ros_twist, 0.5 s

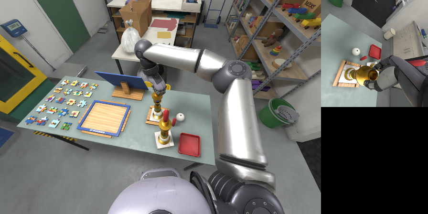R 488 -25 264, 20 18 -96, -71 -66 -27, 19, tips 13 17 104, 14 59 105, 6 38 53, -9 36 47. Base. Head -5 57. Camera 122 -8 681, 55 -5 -84, -9 -100 0

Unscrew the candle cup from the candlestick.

twist: {linear: {x: 0.000, y: 0.004, z: 0.000}, angular: {x: 0.00, y: 0.01, z: -2.08}}
gripper: {position: 0.025}
thumb: {thumb_x: 0.001, thumb_y: -0.006, thumb_z: 0.000}
index: {index_x: 0.000, index_y: 0.009, index_z: 0.000}
middle: {middle_x: 0.000, middle_y: -0.002, middle_z: 0.008}
ring: {ring_x: 0.000, ring_y: -0.002, ring_z: 0.008}
cmd_vel: {linear: {x: 0.000, y: 0.000}, angular: {z: 0.000}}
head: {pan: 0.00, tilt: 0.00}
